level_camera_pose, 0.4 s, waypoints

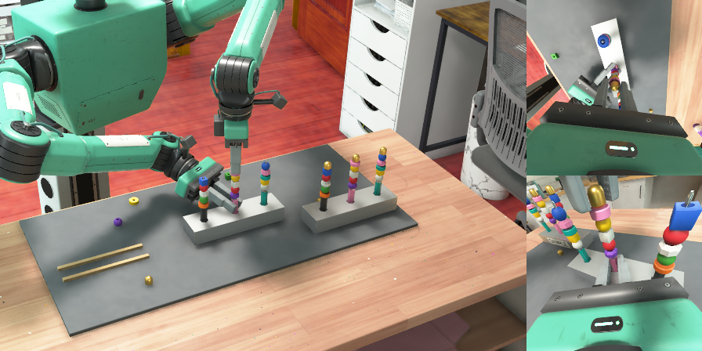R -26 970 1378, 81 31 -50, -53 0 -85, 13. L -24 868 1378, 1 100 0, 6 0 -100, 22. Camera 1035, 2 54 84, 100 -4 0
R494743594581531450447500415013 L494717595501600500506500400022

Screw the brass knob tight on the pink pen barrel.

R493743594581531450447500415000 L494717595501600501581500441019
